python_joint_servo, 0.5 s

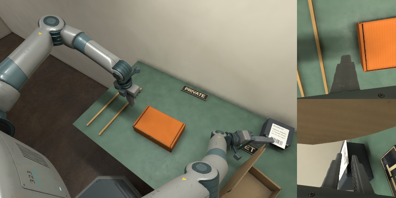R joints 66 18 -120 36 8 -61 40, 893 -463 80, 71 -67 -21, -15 14 -98, 23. L joints 95 34 -115 110 85 -68 -92, 555 162 158, 0 0 -100, 21 -98 0, 0. Torso joints 815. Base. Camera 302 -337 946, 35 47 -81, 72 -69 -9
right.servo_j([1.156, 0.307, -2.100, 0.628, 0.144, -1.061, 0.696])
right.gripper.move(0.023)
left.servo_j([1.654, 0.594, -2.001, 1.923, 1.492, -1.189, -1.598])
left.gripper.move(0.000)
torso.move(0.815)
base.move(0.000, 0.000, 0.000)

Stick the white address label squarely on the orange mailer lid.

right.servo_j([1.142, 0.288, -2.095, 0.563, 0.146, -1.018, 0.688])
right.gripper.move(0.000)
left.servo_j([1.654, 0.594, -2.001, 1.921, 1.493, -1.189, -1.599])
